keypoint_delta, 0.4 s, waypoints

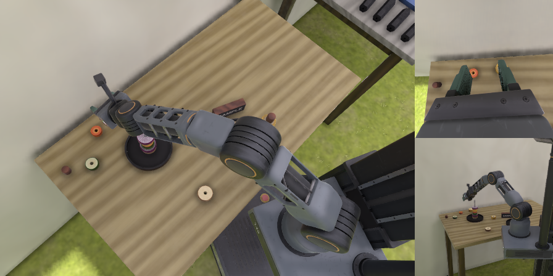R -242 839 426, -60 62 51, 63 -3 78, 53. Base. Camera 1000, 8 93 36, 100 -8 0

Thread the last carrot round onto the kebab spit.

R436597454520504534542506512 B500500500
